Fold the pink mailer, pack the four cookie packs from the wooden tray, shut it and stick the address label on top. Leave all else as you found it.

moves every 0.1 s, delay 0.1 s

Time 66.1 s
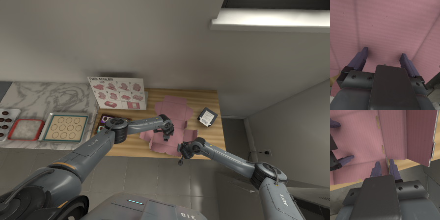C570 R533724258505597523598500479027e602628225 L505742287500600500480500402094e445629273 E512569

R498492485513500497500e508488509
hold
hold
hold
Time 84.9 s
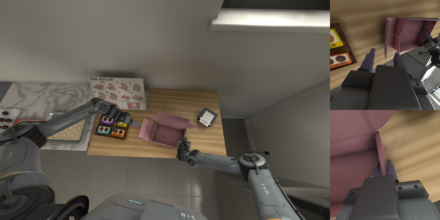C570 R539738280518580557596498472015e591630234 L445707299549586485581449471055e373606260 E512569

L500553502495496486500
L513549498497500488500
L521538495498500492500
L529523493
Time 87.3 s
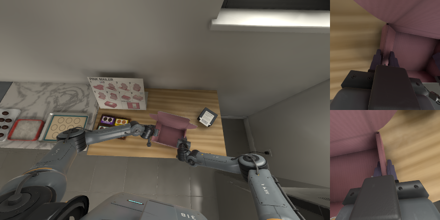C570 R539738280519580558596498472014e591630234 L482731293518594530595491471018e399630260 E512569

L499512506519498499500
L498515506519498498500
R500503500 L497515506519498498500e518509501
L496511505513498501500
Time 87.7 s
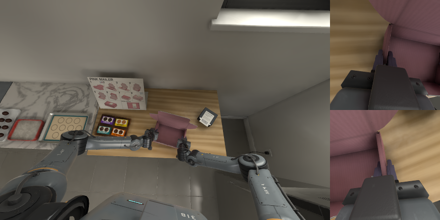C570 R539738280519580558596498472014e591630234 L481733295519581555596496472016e402632260 E512569

L495510503506498503500
L495509503502497504500
L494509502501497505500
L495511502
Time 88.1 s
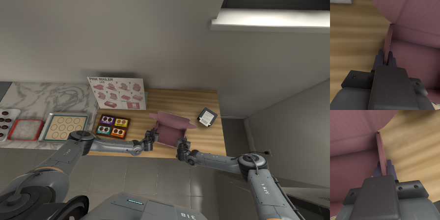C570 R539738280519580558596498472014e591630234 L481735296515579559597500475015e405633260 E512569

L495513502
L495514501
L496515501
L496517501
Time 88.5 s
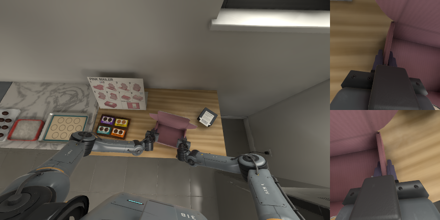C570 R539738280519580558596498472014e591630234 L481737296514580559597501476016e406635259 E512569

L496519501
hold
hold
L498508502
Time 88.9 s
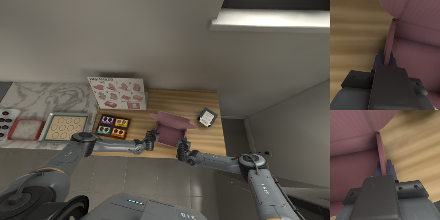C570 R539738280519580558596498472014e591630234 L481739295513581557597502476015e407635258 E512569

L500502501
L500501501
L501501501
hold
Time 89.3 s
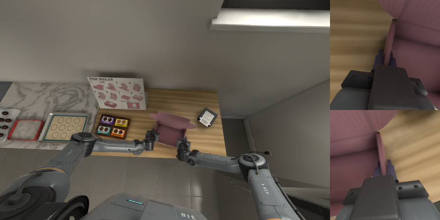C570 R539738280519579558596498472014e591630234 L481738296512581558597502476015e406635258 E512569

hold
R501503500501500499516
hold
hold
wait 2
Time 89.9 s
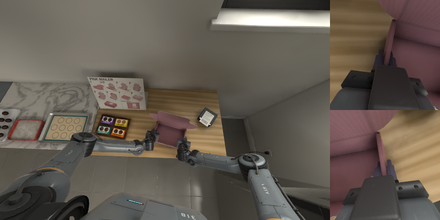C570 R539738280519579558596498472015e591630234 L481738296512580558597502476015e407635258 E512569

hold
hold
hold
R501501500
R501495500
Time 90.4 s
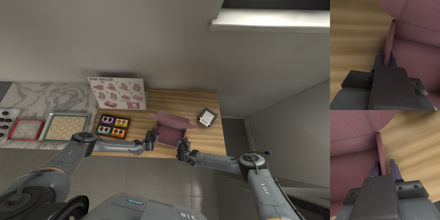C570 R539737280519579558596497472030e591630234 L481738296513580558597502476015e407635258 E512569

R500484498500499500505e509491506
R498470492498499501500e520484505
R497460487497497503510
R498458487497493504500
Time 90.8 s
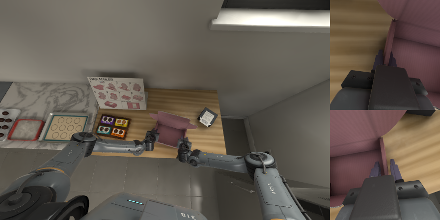C570 R538725277515581556597499475040e599624235 L481738296513580559597502476015e407635258 E512569

R502458492499486504500
R506459498501476504500
R510460502502469505500e543456489
R511460504503467506500e547462467
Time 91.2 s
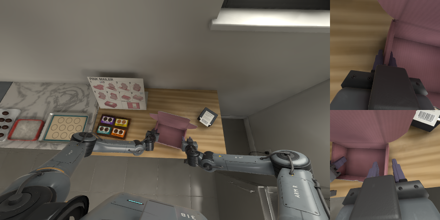C570 R540707275491581557600505508040e615607234 L481738296513580559597502476015e407635258 E512569

R510460502503466506500e544464457
R510459503504465506500e536462461
R511459502504465506500e527460470
R512459502504464507500e520461478
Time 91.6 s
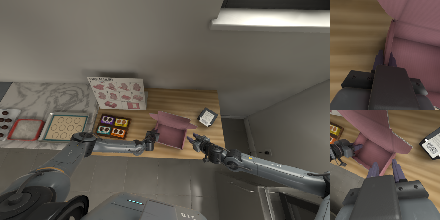C570 R544689276456576548581511557040e631590218 L481738296513580558597502476015e407635258 E512569

R512464509506463509500e511469491
R511472524511463512500
R506482536514467514500
R497496541513476514500
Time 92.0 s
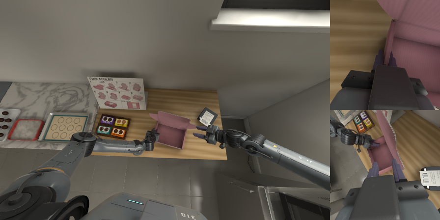C570 R548676286424560526538509592040e633582220 L481738296513580558597502476015e407635258 E512569

R486503535510486511500
R475503521505494505500
R471502511
R469501508e488506517
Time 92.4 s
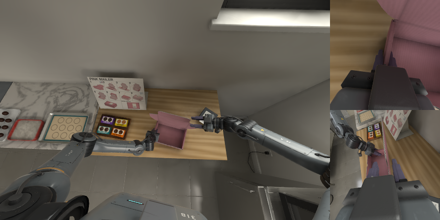C570 R539677297416550520525503597040e625588232 L481738296513580558597502476015e407635258 E512569

R476500506500501500493e491503513
R488500503
hold
hold
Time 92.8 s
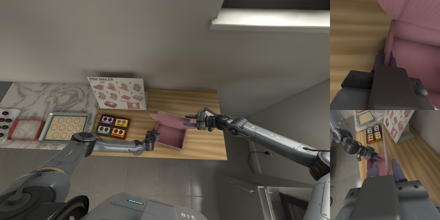C570 R532677299416550521526503597033e623589236 L481738296513580558597502476015e407635258 E512569

R501500499500500500493
hold
R501500500500500500493
hold
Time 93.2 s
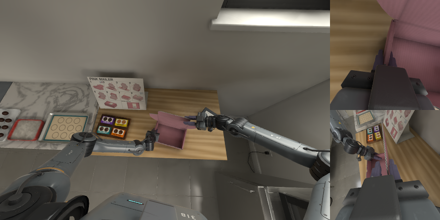C570 R532677299416550521526503597020e623589236 L481738296513580558597502476015e407635258 E512569

R500500500500500500493
hold
R500500499500500500496
hold
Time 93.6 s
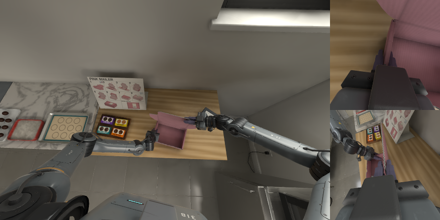C570 R532677299416550521526503597007e623589236 L481738296513580559597502476015e407635258 E512569

R501500499500500500497
hold
hold
hold
R501501501504500499500
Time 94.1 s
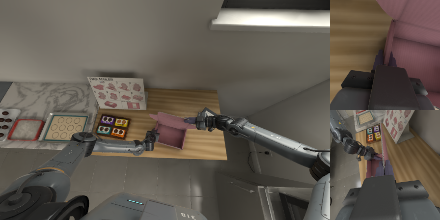C570 R532677299416550521526503597006e623589236 L481738296513580559597502476015e407635258 E512569

R502502504514500496500
R502502506522500494500
R503504507525500494500
R503506507525500494500
